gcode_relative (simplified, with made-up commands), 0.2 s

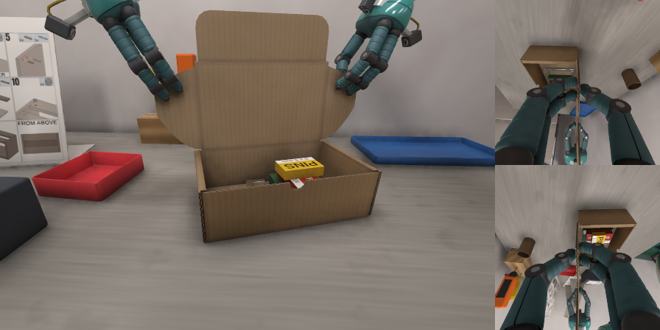R 563 -305 174, 1 47 -88, -100 1 -1, 1, tips 0 -9 146, 12 10 146, -12 8 147. L 574 -13 176, -2 -47 -88, 100 -7 1, 1, tips 0 10 146, 12 -8 147, -12 -7 147. Base. Head -16 23. Camera 194 -25 206, 88 -25 -40, -27 -96 0

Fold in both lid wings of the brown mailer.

T1 G91 G1 X0.0 Y0.0 Z0.0 A0.0 B0.0 C0.0 S0.0
T1 M100 (thumb) 0.0 8.3 -4.3
T1 M100 (index) 0.0 -5.3 -2.3
T1 M100 (middle) 0.0 -5.9 -2.7
T2 G91 G1 X-0.1 Y0.1 Z0.4 A0.0 B0.0 C0.0 S0.0
T2 M100 (thumb) 0.0 -8.6 -3.8
T2 M100 (index) 0.0 5.4 -1.8
T2 M100 (middle) 0.0 4.4 -1.8
